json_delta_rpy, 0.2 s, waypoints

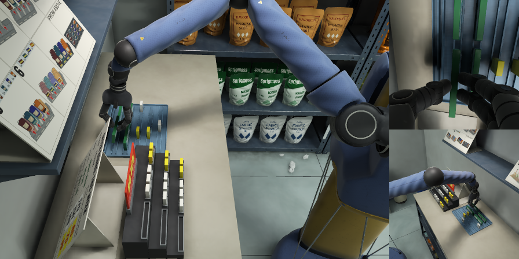R 112 -1081 101, 9 -13 -99, -33 93 -15, 7, tips 0 -15 176, 15 14 178, -15 14 178. Base. Camera 947 -506 1037, -69 -20 -70, -32 95 5

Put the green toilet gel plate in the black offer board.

{"arm": {"position": {"x": 1.5, "y": 18.7, "z": 35.4}, "rotation": {"roll": -3.8, "pitch": -3.2, "yaw": -0.3}, "grip": 0.00, "thumb": {"thumb_x": 0.0, "thumb_y": 9.7, "thumb_z": -4.2}, "index": {"index_x": 0.0, "index_y": -6.6, "index_z": -2.6}, "middle": {"middle_x": 0.0, "middle_y": -8.8, "middle_z": -3.1}}}
